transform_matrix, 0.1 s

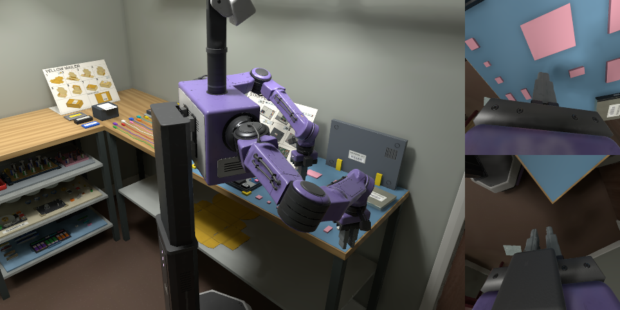R 342 -380 82, 0 0 -100, 100 -9 0, 18. L 415 14 81, 0 0 -100, 100 -9 0, 0. Base. Camera -323 -1096 840, 33 83 -45, 93 -36 1
right matrix: 0.093 0.996 0.001 0.342 0.996 -0.093 0.002 -0.380 0.002 0.001 -1.000 0.082; gripper: 0.018
left matrix: 0.095 0.995 0.001 0.415 0.995 -0.095 -0.002 0.014 -0.002 0.001 -1.000 0.081; gripper: 0.000
base: 0.000 0.000 0.000

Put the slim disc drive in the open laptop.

right matrix: 0.093 0.996 0.003 0.341 0.996 -0.093 0.002 -0.380 0.002 0.003 -1.000 0.082
left matrix: 0.095 0.995 0.002 0.414 0.995 -0.095 -0.002 0.014 -0.002 0.003 -1.000 0.081
base: 0.044 0.000 -0.001
